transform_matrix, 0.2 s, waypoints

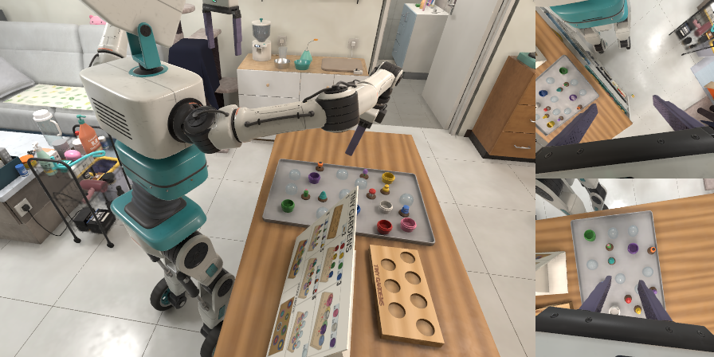R 499 -436 225, -5 21 -98, 98 21 0, 61. L 432 89 468, 0 0 -100, 0 100 0, 128. Base. Camera -345 -760 781, 60 50 -63, 64 -77 0
right matrix: -0.203 0.978 -0.049 0.499 0.955 0.209 0.210 -0.436 0.215 -0.004 -0.977 0.225; gripper: 0.061
left matrix: -1.000 -0.001 0.000 0.432 -0.001 1.000 -0.001 0.089 0.000 -0.001 -1.000 0.468; gripper: 0.128
base: 0.000 0.000 0.000

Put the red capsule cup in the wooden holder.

right matrix: -0.050 0.999 -0.016 0.496 0.970 0.053 0.237 -0.470 0.238 -0.003 -0.971 0.204
left matrix: -1.000 -0.001 0.000 0.432 -0.001 1.000 0.000 0.089 0.000 0.000 -1.000 0.468
base: 0.000 0.000 -0.001
